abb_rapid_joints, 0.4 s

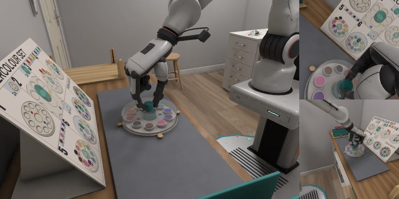R joints 5 8 114 -3 24 -11, 650 -28 71, 0 0 -100, 100 -6 0, 9, tips 21 44 176, 22 85 177, 10 64 89, -14 61 79, -31 59 72. Torso joints 380. Camera 896 443 367, -42 -78 -47, -87 49 -4
MoveAbsJ [5.3,8.1,113.8,-2.5,24.3,-11.2], vmax, fine, tool0;
g_MoveTo 9.0;
Set_thumb [21.5,44.1,175.9];
Set_index [22.2,85.0,177.3];
Set_middle [9.7,64.0,88.9];
Set_ring [-14.2,61.1,79.4];
Set_little [-31.2,59.5,72.3];
Set_torso [379.6];

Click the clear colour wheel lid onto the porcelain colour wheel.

MoveAbsJ [5.2,7.7,113.6,-3.3,25.2,-10.9], vmax, fine, tool0;
g_MoveTo 0.0;
Set_thumb [22.7,60.1,172.1];
Set_index [24.3,71.5,173.5];
Set_middle [9.6,63.2,89.7];
Set_ring [-14.6,61.2,79.4];
Set_little [-30.3,59.1,72.4];
